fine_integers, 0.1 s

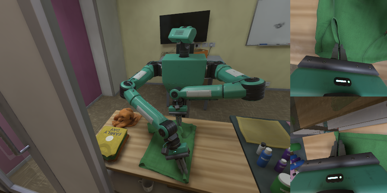R 767 55 836, 38 43 -82, 8 -90 -44, 4. L 465 9 861, 23 14 -96, -8 -98 -16, 5. Base. Camera 1183 34 1458, -83 -28 -48, -28 96 -7
76716,5515,83617,-26254,216,-5425,440,46496,947,86133,-29626,1414,-3421,452,0,0,0

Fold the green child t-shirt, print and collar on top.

76689,5005,83228,-25545,43,-5283,640,46262,-637,84276,-29173,1345,-3621,646,8,-9,3
